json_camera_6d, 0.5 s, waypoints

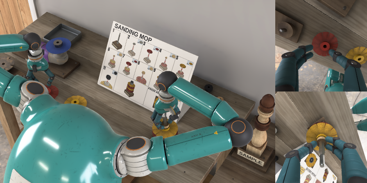R 107 118 1755, 1 66 75, -90 34 -28, 21, tips 0 -19 145, 12 19 146, -12 19 146. L -419 -39 2010, 2 70 72, 98 11 -14, 42, tips 0 30 146, 12 -29 147, -12 -29 147. Base. Camera 1468, -3 -69 -72
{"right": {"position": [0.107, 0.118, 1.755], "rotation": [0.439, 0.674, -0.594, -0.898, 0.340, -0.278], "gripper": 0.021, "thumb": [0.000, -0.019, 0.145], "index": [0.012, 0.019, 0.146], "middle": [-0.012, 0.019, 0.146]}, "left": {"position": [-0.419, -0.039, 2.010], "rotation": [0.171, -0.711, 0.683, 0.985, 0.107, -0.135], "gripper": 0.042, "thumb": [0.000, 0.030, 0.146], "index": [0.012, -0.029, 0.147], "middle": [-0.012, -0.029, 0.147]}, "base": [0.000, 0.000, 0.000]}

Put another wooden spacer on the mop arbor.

{"right": {"position": [0.107, 0.120, 1.757], "rotation": [0.439, 0.675, -0.593, -0.899, 0.340, -0.277], "gripper": 0.007, "thumb": [0.000, -0.017, 0.144], "index": [0.012, 0.017, 0.146], "middle": [-0.012, 0.016, 0.146]}, "left": {"position": [-0.409, -0.035, 2.012], "rotation": [0.167, -0.711, 0.683, 0.986, 0.104, -0.132], "gripper": 0.037, "thumb": [0.000, 0.026, 0.145], "index": [0.012, -0.026, 0.146], "middle": [-0.012, -0.026, 0.146]}, "base": [0.000, 0.000, 0.000]}
